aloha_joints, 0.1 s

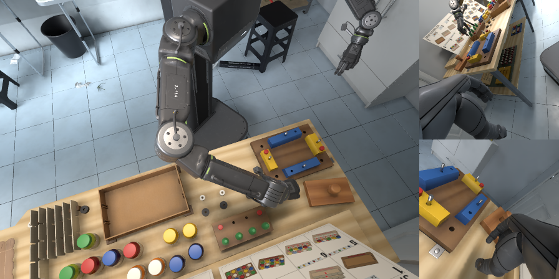R joints 75 54 -96 78 115 -42 -52, 567 -263 65, 1 0 -100, 51 86 1, 18, tips 13 18 104, 13 61 106, 5 36 62, -8 33 55, -18 32 50. L joints 87 74 -112 85 133 -54 -86, 458 381 76, 0 1 -100, -25 97 1, 50, tips 13 -8 105, 20 -71 105, 5 -70 106, -8 -34 55, -18 -33 50. Torso joints 677. Base. Camera 497 -561 845, -29 33 -90, 76 65 -1
[1.511, 1.293, -1.960, 1.489, 2.313, -0.945, -1.505, 0.62, 0.013, -0.008, 0.105, 0.020, -0.071, 0.105, 0.005, -0.070, 0.106, -0.008, -0.034, 0.055, -0.018, -0.033, 0.050, 1.310, 0.951, -1.676, 1.364, 2.016, -0.736, -0.915, 0.22, 0.013, 0.018, 0.104, 0.013, 0.061, 0.106, 0.005, 0.036, 0.062, -0.008, 0.033, 0.055, -0.018, 0.032, 0.050, 0.677, 0.000, 0.000, 0.000]

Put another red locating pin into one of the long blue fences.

[1.514, 1.294, -1.960, 1.490, 2.311, -0.947, -1.501, 0.63, 0.013, -0.008, 0.105, 0.020, -0.070, 0.105, 0.005, -0.070, 0.106, -0.008, -0.034, 0.055, -0.017, -0.033, 0.050, 1.271, 1.016, -1.624, 1.257, 2.129, -0.845, -1.128, 0.22, 0.013, 0.018, 0.104, 0.012, 0.061, 0.106, 0.005, 0.036, 0.062, -0.008, 0.034, 0.055, -0.018, 0.033, 0.050, 0.675, 0.000, 0.000, 0.000]
